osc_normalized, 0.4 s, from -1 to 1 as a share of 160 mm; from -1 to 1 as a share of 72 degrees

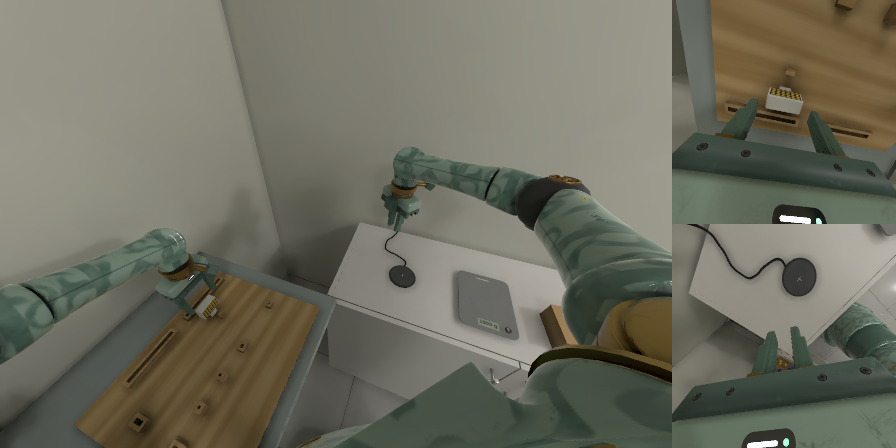R 510 -422 1049, 1 0 -100, -100 -9 -1, 20. L 558 172 957, 0 0 -100, -72 69 1, 70. Base. Camera 104 -35 1525, 68 -31 -67, -41 -91 0

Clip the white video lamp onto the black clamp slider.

[0.000, 0.000, 0.000, 0.000, 0.000, 0.000, 0.64, 0.000, -0.001, -0.039, 0.000, 0.000, 0.000, -0.27, 0.000, 0.000, 0.000]
